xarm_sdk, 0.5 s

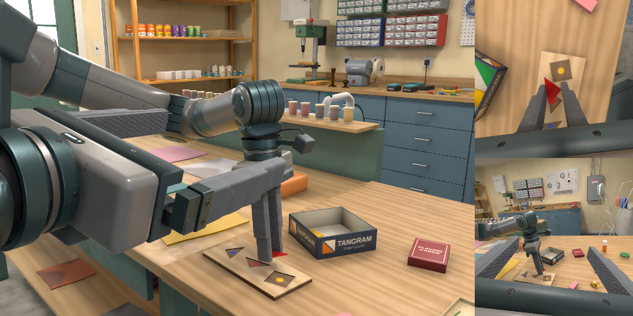R 555 2 303, 33 94 -7, 91 -34 -24, 128. L 568 306 47, 9 -3 -100, -34 -94 0, 27. Camera 669 -368 390, -22 94 -25, 97 23 -1
right.set_servo_cartesian([554.9, 1.7, 302.8, -107.0, -75.6, -2.9])
right.set_gripper_position(850)
left.set_servo_cartesian([567.8, 305.7, 47.3, -179.7, -5.4, -20.0])
left.set_gripper_position(180)

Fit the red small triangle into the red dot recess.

right.set_servo_cartesian([554.7, 2.1, 302.9, -106.8, -75.7, -3.1])
left.set_servo_cartesian([557.9, 308.4, 40.2, -179.8, -5.1, -22.7])
left.set_gripper_position(141)
